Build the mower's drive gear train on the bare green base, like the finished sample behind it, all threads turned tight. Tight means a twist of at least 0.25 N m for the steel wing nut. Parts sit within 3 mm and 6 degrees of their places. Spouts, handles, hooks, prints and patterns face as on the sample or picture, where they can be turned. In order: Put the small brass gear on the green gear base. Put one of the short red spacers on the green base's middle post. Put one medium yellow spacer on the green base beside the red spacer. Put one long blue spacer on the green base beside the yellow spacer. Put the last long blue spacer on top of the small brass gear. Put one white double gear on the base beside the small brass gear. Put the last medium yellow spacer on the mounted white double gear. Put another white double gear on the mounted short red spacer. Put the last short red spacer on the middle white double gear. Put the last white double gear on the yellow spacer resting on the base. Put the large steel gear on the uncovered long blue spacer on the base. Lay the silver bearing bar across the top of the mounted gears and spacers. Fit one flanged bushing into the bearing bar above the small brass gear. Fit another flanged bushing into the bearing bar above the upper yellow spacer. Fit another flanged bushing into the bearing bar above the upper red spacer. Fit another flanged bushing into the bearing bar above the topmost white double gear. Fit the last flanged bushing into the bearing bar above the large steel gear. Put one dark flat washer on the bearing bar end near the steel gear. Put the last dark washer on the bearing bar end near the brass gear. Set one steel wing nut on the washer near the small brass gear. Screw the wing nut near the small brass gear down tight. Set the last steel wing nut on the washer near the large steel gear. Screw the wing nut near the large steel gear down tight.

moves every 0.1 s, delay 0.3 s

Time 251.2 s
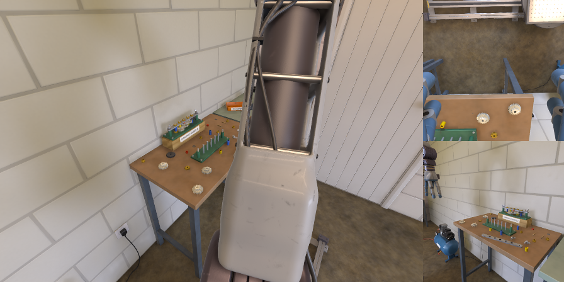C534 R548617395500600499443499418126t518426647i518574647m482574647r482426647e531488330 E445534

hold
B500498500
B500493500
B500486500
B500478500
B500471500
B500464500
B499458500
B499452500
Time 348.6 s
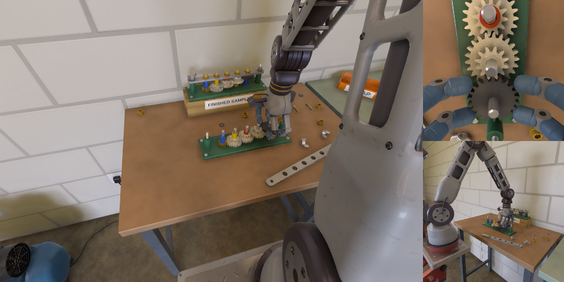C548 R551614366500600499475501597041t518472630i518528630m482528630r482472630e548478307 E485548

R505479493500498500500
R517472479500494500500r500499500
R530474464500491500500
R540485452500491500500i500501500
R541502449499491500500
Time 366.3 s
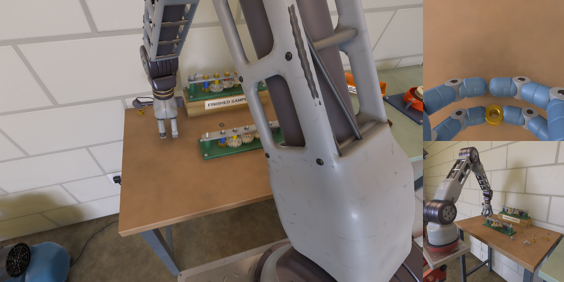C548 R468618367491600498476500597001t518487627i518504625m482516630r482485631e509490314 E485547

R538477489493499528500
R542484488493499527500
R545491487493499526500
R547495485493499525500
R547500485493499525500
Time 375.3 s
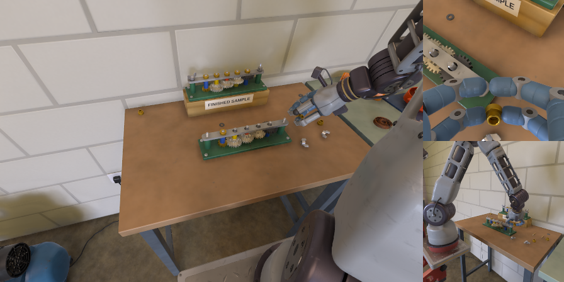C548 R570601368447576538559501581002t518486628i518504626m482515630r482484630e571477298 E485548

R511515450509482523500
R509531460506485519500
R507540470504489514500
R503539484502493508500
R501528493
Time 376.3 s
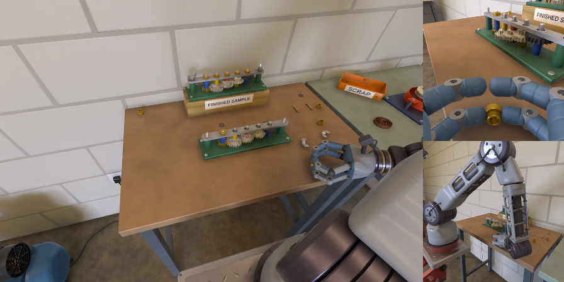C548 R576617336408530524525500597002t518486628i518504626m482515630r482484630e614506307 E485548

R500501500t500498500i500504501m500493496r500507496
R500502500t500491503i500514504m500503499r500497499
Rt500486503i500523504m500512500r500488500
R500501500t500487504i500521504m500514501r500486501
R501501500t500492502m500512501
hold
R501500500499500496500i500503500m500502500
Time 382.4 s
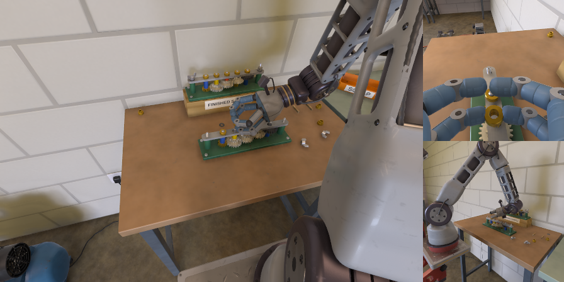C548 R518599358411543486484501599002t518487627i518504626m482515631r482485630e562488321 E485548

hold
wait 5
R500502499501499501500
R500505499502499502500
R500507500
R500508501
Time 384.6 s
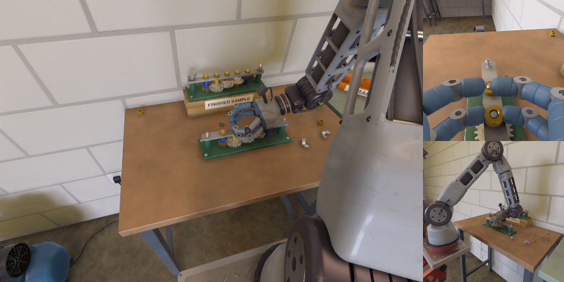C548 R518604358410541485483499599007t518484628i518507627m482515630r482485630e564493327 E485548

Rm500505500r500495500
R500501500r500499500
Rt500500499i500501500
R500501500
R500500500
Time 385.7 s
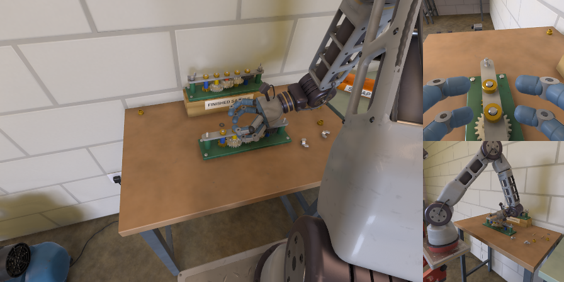C548 R521602359411544488486499599044t518470631i518530630m482530631r482470631e564491323 E485548

R566502522497518475500
R566503523495517475500
R566504524494517476500
R566503524493518476500
R566503523492518476500
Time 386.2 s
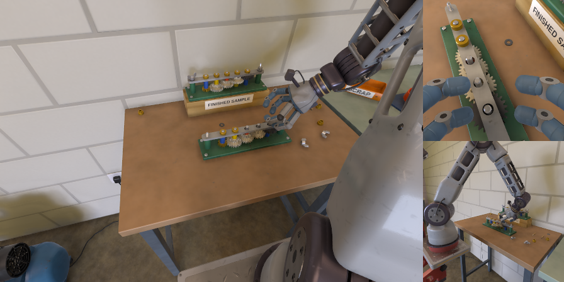C548 R551602370434575509514500599044t518470631i518530630m482530631r482470631e568482309 E485548

R564506523490517477500
R557519521488518477500
R547534518488518478500
R527538511490514483500
R511533505493508489500
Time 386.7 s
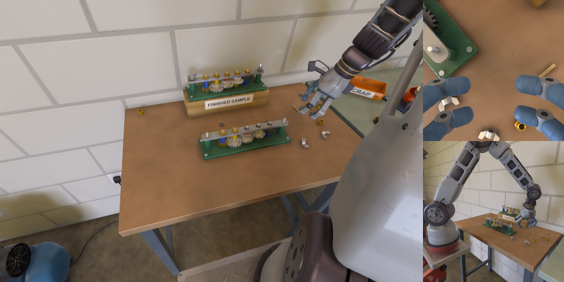C548 R587605382473596511543501590044t518470631i518530630m482530631r482470631e571483310 E485548

R501520501497504494500
hold
hold
hold
R500506500499499500500t500502500i500499500m500499500r500501500
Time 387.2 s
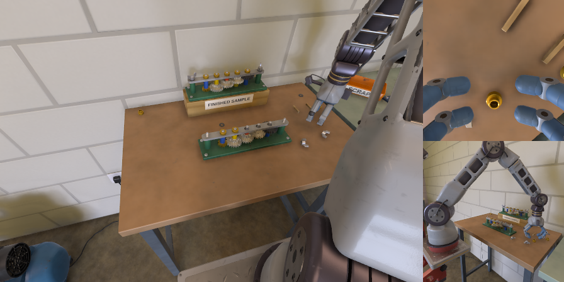C548 R600620386499600500561501579044t518470631i518530630m482530631r482470631e574493323 E485548

R500511500t500506500i500495500m500495500r500505500
R499513501t500509500i500492500m500492500r500508500
R499510500t500510500i500490500m500489500r500511500
R500508500t500508500i500489500m500489500r500511500
R500504500t500506500i500488500m500488500r500512500
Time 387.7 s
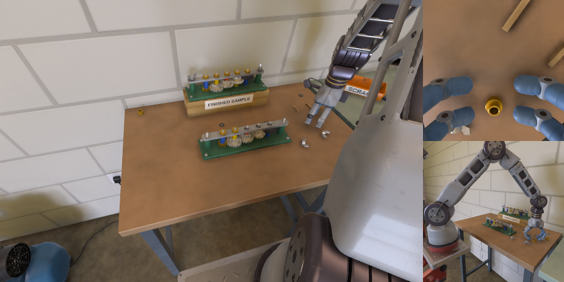C548 R600623386500600499561501579037t518474631i518527630m482528631r482472631e574494324 E485547

Rt500505500i500495500m500495500r500505500
Rt500506500i500495500m500501500r500499500
R500501500t500496499i500498499m500496498r500504498
Rt500497498i500495497m500492496r500508496
Rt500499497i500492495m500488494r500512494
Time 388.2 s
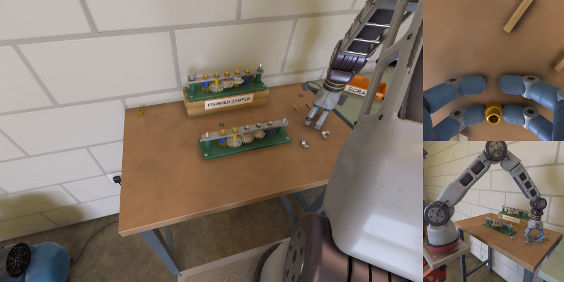C548 R600625386500600499561501579012t518485631i518514631m482517631r482483632e574495326 E485548

Rt500503497i500492495m500488494r500512494
Ri500495497
Ri500498500
Ri500500501
hold
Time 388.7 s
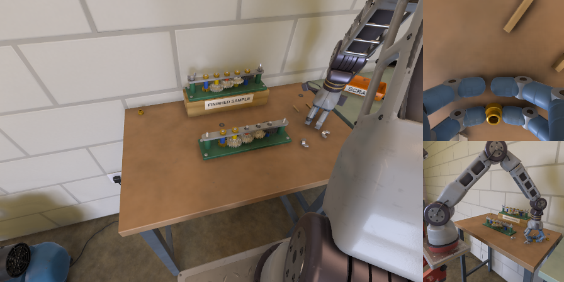C548 R600626386500600499561501579003t518485628i518505626m482516630r482484630e574495326 E485548

Rt500500501
hold
R500499500
R499496500501499502500
R496490502504498506500
R490486504509495513500
R481485509514492521500
R474487513518489528500
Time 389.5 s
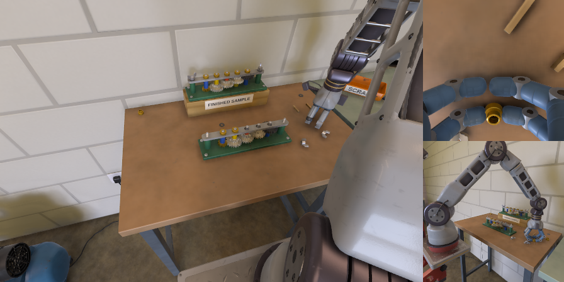C548 R600625386499600499560501580002t518486628i518504626m482516630r482484630e575495325 E485548

R470490516519488532500
R469492517519488534500
R469495519518489535500
R470497518516489536500
R471501518514488536500
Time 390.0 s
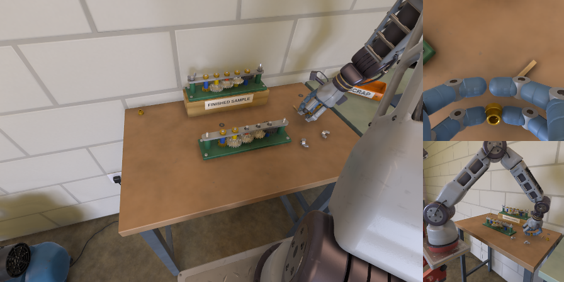C548 R588618392460590519548502588002t518486628i518504626m482516630r482484630e581494321 E485548

R475504515512489533500
R482507510508492524500
R490507505505496515500
hold
R499502501
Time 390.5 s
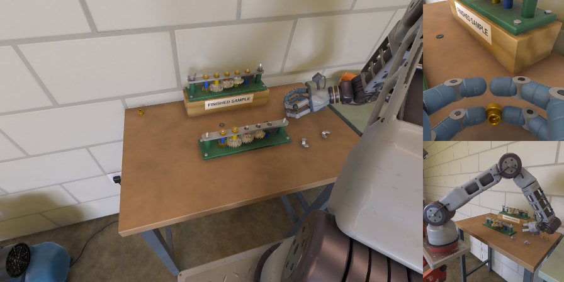C548 R571616401412540524527501596002t518486628i518504626m482516630r482484630e594515334 E485548

hold
hold
hold
hold
R500501500t500499500i500502500m500490495r500510495
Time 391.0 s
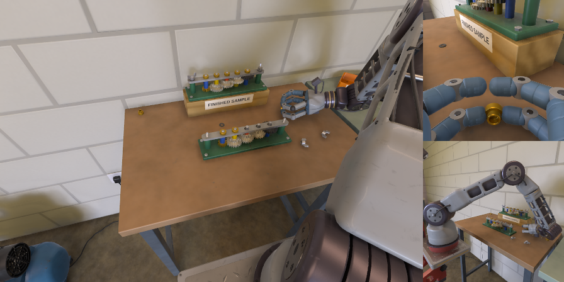C548 R569617402408532523525501597002t518486628i518504626m482516630r482484630e596523338 E485548

R500502500t500493502i500510503m500499498r500501498
R500502500t500487503i500521504m500510500r500490500
R500502500t500486504i500523504m500514501r500486501
R501501500t500490502m500514501r500486501
Rm500507500r500493500
R501500500499500495500
R499500500497500488500t500500499
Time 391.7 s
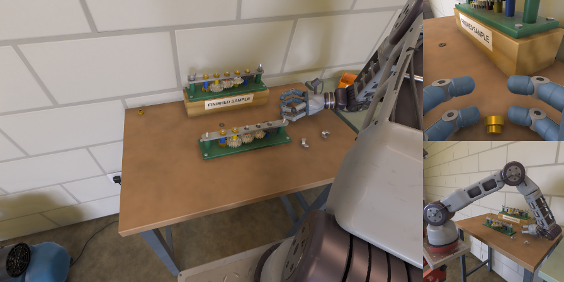C548 R569618402408532523525501597036t518472632i518525630m482526631r482474631e596523338 E485548

R497499500494499478500
R495501501491499470500
R495501501491500465500
R496502501491500464500
R497502500490500463500
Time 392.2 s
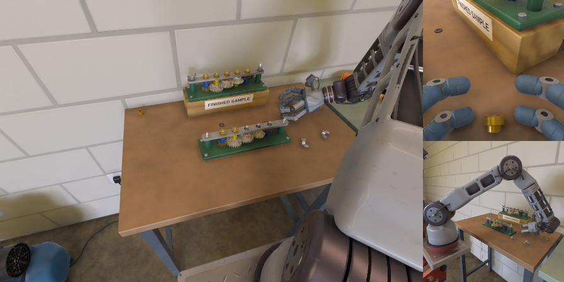C548 R569619402417552520524501597044t518470631i518530631m482530630r482470630e592517336 E485547

R498504500490500463500
R498503501491500464500
R499503501491500466500
R499503501493500473500
R500502501495500481500
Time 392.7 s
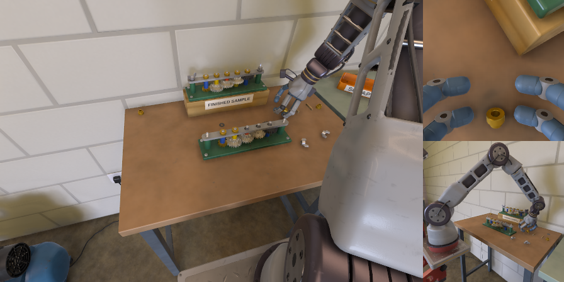C548 R569622402465594507524501597044t518470631i518530631m482530630r482470630e571499331 E485548

R500502500497500490500
R500501499
hold
hold
R500502499500497500500t500503500i500498500m500498500r500502500
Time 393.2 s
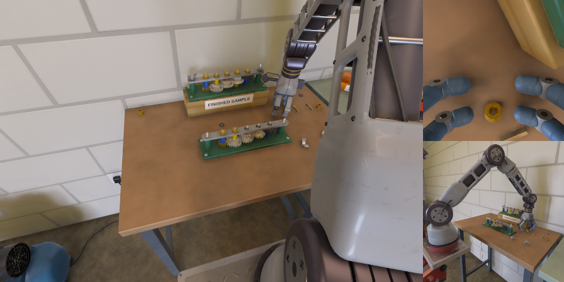C548 R570623402500600499524501597044t518470631i518530631m482530630r482470630e558497333 E485548

R500504498501494500500t500506500i500495500m500495500r500505500
R500505499501495500500t500509500i500491500m500492500r500508500
R500503499500497500500t500510500i500489500m500490500r500510500
R500502500t500508500i500489500m500489500r500511500
R500501500t500506500i500489500m500488500r500512500
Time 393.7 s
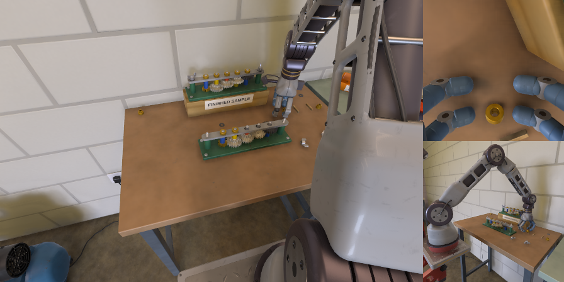C548 R570624401500600499519501598037t518474631i518527631m482527630r482473630e558497333 E485548

Rt500506500i500495500m500495500r500505500
Rt500507500i500495500m500501500r500499500
Rt500496499i500498498m500497498r500504498
Rt500496497i500495496m500492496r500508496
Rt500498497i500492495m500489495r500512495
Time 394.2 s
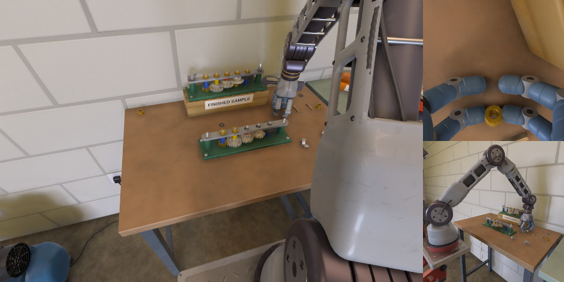C548 R570625401500600499518501598011t518486631i518513631m482516631r482484631e558498333 E485548

Rt500502497m500489494r500511494
Rt500502499i500496498
Rm500489495
hold
hold
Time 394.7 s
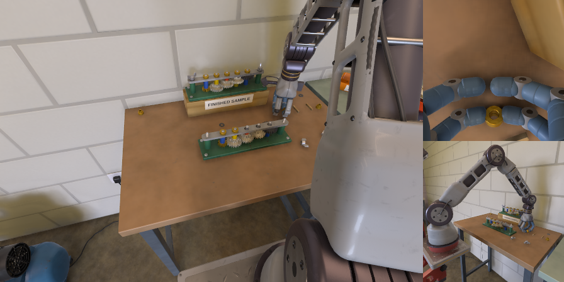C548 R570625401500600499518501598003t518485628i518505626m482515630r482485630e558498333 E485548

hold
R500499500
R500497500
R500489500501499503500
R499478498501498508500
R495462493502495515500
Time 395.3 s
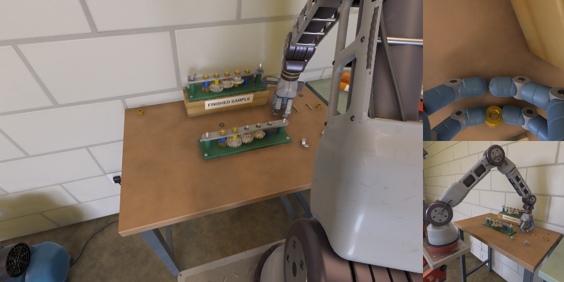C548 R570625401500600499518501598002t518486628i518504626m482515630r482485630e558498333 E485548

R489452487503493522500
R479452476503492528500
R468462467502491531500
R460476460501491532500
R456487457500492531500
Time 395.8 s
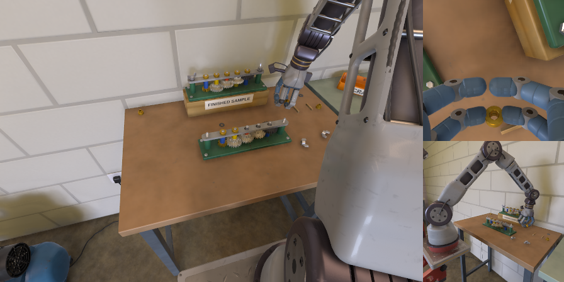C548 R567611399481598501512501599002t518486628i518504626m482515630r482485630e562491325 E485548

R455494456499492530500
R455496455499492529500
R456500456498492528500
R459502458497492527500
R469507468497493521500
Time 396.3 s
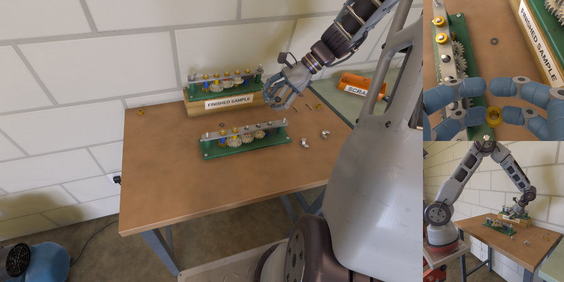C548 R546598379434575497497501600002t518486628i518504626m482515630r482485630e565485316 E485548

R480509480498496513500
R490507491498498506500
R497503496
hold
hold
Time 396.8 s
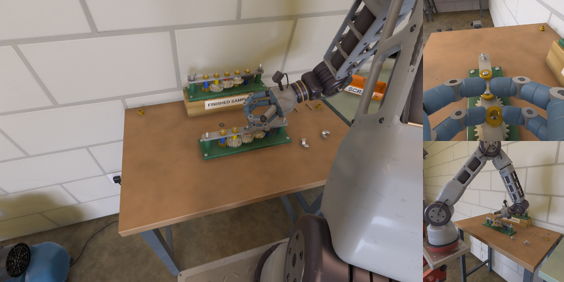C548 R528598361411544487486501599002t518486628i518504626m482515630r482485630e568490322 E485548

hold
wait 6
R501502500502499503500
R501504500504498505500
R501507500503498504500
R499508500
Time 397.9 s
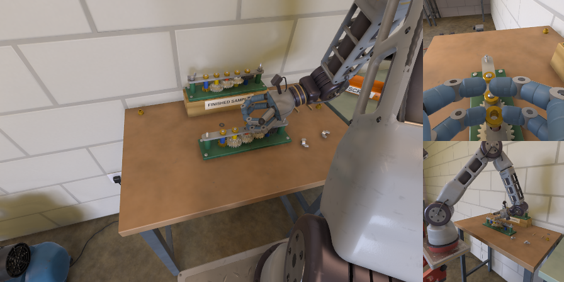C548 R527599360411542486485502599002t518486628i518504626m482515630r482485630e568491323 E485548

R499509500
R500509500
R500506500
hold
hold
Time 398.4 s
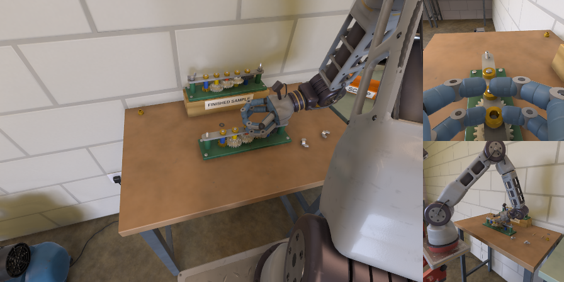C548 R527603360409538485483497598002t518486628i518504626m482515630r482485630e570495327 E485548

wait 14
Rt500498500i500503501m500492496r500508496
R500501500t500492503i500513504m500502499r500498499
Rt500486504i500522505m500512500r500488500
Rt500486504i500522504m500514501r500486501
Rm500512501r500487501
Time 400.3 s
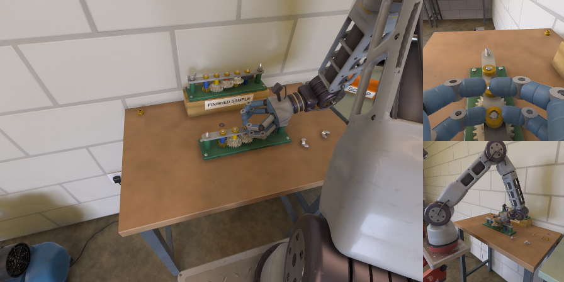C548 R527604360409539485483497598003t518486628i518504626m482515630r482485630e570496328 E485548

Rm500506500r500494500
Ri500503500
R500501500t500501499
Rt500501498
hold
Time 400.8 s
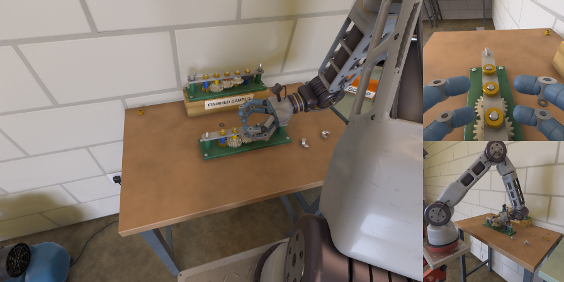C548 R527604360409539485483497598043t518469632i518529631m482529631r482470631e570496328 E485548

R497496501500500499500
R492489501500498497500
R481486501502495493500
R467489501503492487500
R456494501504489483500
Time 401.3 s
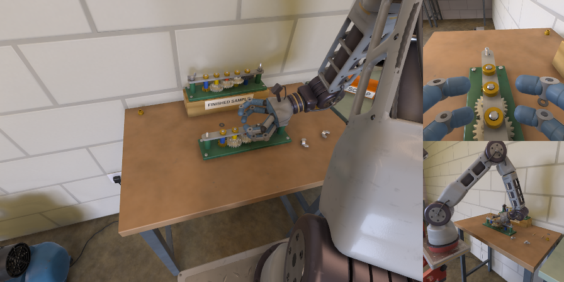C548 R527604360409539485483497598044t518470631i518530631m482530630r482470630e570495327 E485548

R453497501505488481500
R453499502506488481500
R453499501507489482500
R453501502507489482500
R454502503508488483500
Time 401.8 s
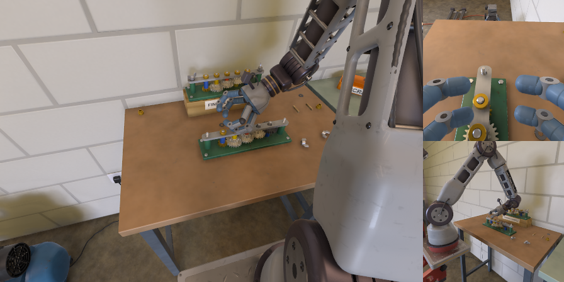C548 R511600360424560475467498594044t518470631i518530631m482530630r482470630e552486320 E485547

R453504506509487484500
R453504508509487484500
R452506512510486485500
R451508516511485486500
R450511521511483487500
